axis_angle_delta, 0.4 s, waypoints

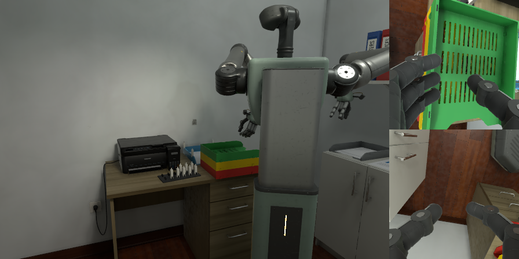R 451 -419 380, 1 0 -100, -71 70 -1, 27, tips 0 -23 145, 23 101 131, 0 22 146, -23 103 129. L 418 150 280, 7 55 -83, 81 45 37, 31, tips 0 25 145, 23 -23 146, 0 -24 147, -23 -23 146. Base. Camera -1069 201 582, 97 16 -19, 16 -99 -1

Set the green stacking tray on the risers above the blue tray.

right position: 0.0 0.0 0.0; gripper: 2.8; thumb: 0.0 0.0 0.0; index: 0.0 0.2 -0.2; middle: 0.0 0.0 0.0; ring: 0.0 -0.1 0.0
left position: -0.4 0.9 -11.3; rotation: 0.06 0.02 1.00 1.5; gripper: 3.0; thumb: 0.0 0.0 0.0; index: 0.0 0.0 0.0; middle: 0.0 0.1 0.0; ring: 0.0 0.0 0.0
base: 0.0 0.0 0.0
